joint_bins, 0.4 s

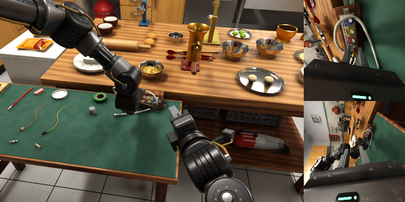R joints 16 12 -27 99 -46 -16 -84, 513 37 258, 40 88 -25, 21 -36 -91, 30. L joints 61 20 -117 65 -48 -60 -107, 594 351 55, 54 54 -65, -68 -17 -71, 20. Torso joints 899. Camera 193 -265 683, 47 60 -65, 80 -60 2

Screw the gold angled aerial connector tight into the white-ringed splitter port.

128 128 128 128 128 128 128 70 127 127 128 125 129 127 129 43 128
